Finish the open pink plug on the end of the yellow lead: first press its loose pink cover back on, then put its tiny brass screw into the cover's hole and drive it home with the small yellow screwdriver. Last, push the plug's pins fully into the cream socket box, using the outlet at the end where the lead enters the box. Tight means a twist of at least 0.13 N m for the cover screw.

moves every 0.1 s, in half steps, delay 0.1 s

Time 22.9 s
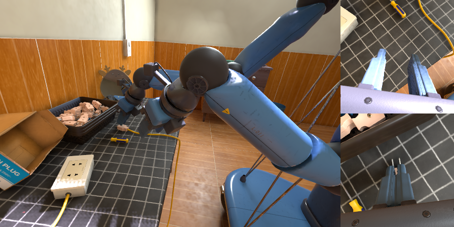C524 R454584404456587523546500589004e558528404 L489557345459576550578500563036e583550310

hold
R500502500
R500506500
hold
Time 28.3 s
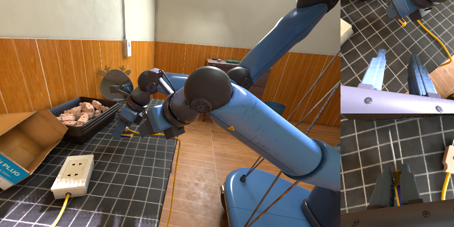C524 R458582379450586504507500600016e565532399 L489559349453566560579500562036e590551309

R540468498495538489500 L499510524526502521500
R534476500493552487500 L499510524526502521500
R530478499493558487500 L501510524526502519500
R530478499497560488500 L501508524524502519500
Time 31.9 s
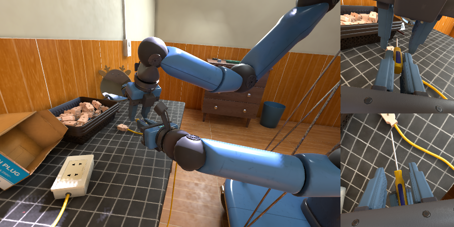C524 R476563379477593530581500559037e561527391 L481566372442514580581500559015e594552310

R487492548 L516486442491502495500
R486502554 L501484458482500486500
R482510552502496504500 L489482473472500479500
R477518545505490508500 L482482482463500474500
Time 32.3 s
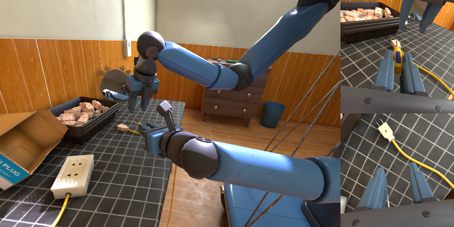C524 R474561388478593530581500559037e560527395 L484563361443522579581500559015e597552309

R472528535512482517500 L478482484459500470500
R469532528517476524503 L476480487459500470500
R466538522521472528500 L476478487459500470500
R464540520523472530504 L478476486459500470500
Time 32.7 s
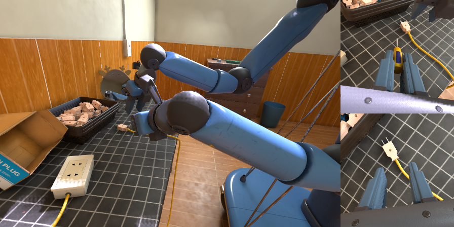C524 R468567397464587534573504569037e564532399 L479559357451555568581500558015e584550310

R466542518523474530500 L478476486460500470500
R466540516523474528500 L478476486460500470500
R466538516525476527500 L478474486459500470500
R468536516525478527500 L480474486461500472500
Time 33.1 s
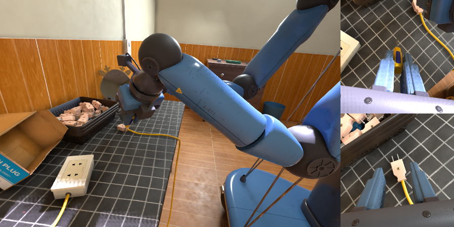C524 R460576401440570538557504582041e572537401 L474554354467582547581500558015e564543315

R481524508516486518500 L489482491476500483500
R494506501505494508500 L498492496
hold
hold
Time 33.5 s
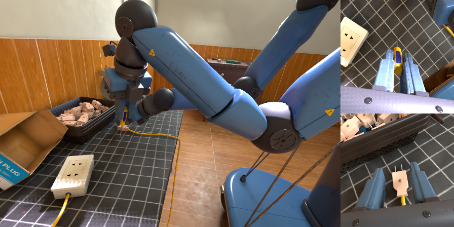C524 R455581403428557539547500588041e574539402 L471551352478593530581500559015e552536319

R502518500500500500497
R502534500502498498500
R500534500
R500524500
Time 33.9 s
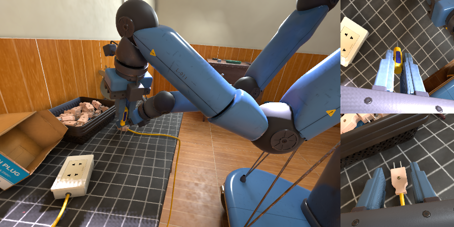C524 R456584403428557538547500588041e574539402 L471551352478593530581500559015e552536319

R500514500
R500504500
hold
hold
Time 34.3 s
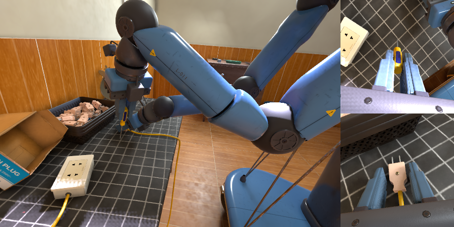C524 R455588403428558538546499589038e573539402 L471551352478593530581500559015e552536319

hold
hold
R500498500500500500463
hold
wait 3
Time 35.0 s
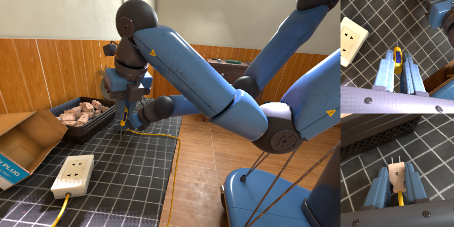C524 R455588403428558538546499589026e573539402 L471551352478593530581500559015e552536319

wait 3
R515494490 L487502532488518499500
R530490481 L475504563475536497500
R542496475 L470502578469544495500
R543500473 L470500576471544495500
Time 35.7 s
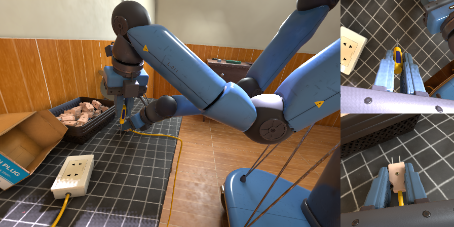C524 R459587401428558538546499589026e577540402 L469551359483595525588503547015e547531324

R538504478 L470500574475544493500
R525508485 L470502574477546492500
R511508491 L478502573479544490500
R504504498 L490502570481536490500
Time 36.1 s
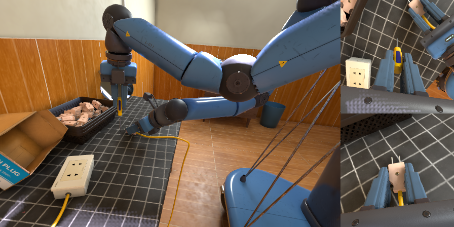C524 R467588396428557538546499589026e583544401 L462552377496600506600503509015e533509342

L507502564489522495500
L520502556
L528506549
L529512545
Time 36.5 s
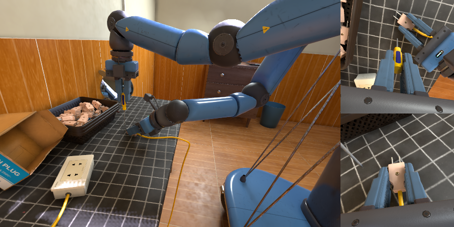C524 R467588396428557538546499589026e583544401 L463553389500600500600500495015e532501349

L519524530
L507532511
L500522502
hold
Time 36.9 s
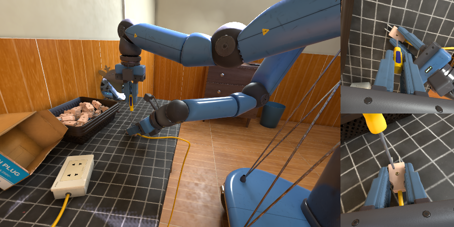C524 R467588396428557538546499589026e583544401 L468558396500600500600500495015e535502352

L500498500
hold
L500500500500494500500
L500504500500462500500
